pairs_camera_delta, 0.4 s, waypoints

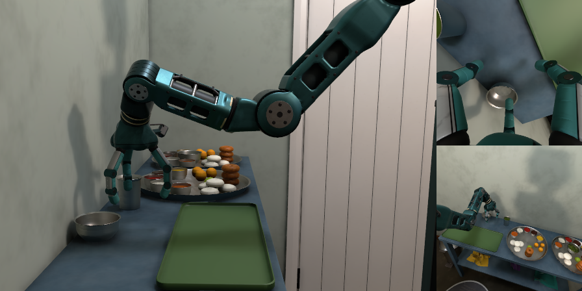R -175 96 967, 0 99 15, 45 13 -88, 103, tips 0 -60 153, 52 30 153, -52 30 152. Base. Camera 323, 1 -99 -15

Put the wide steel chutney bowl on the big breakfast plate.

position x=-58 y=+18 z=-61 rotation rx=-0.2 ry=-2.4 rz=+0.4 grip=+1 thumb thumb_x=+0 thumb_y=+0 thumb_z=+0 index index_x=+0 index_y=+0 index_z=+0 middle middle_x=+0 middle_y=+0 middle_z=+0 | base forward=+0 left=+0 turn_left=+0.0
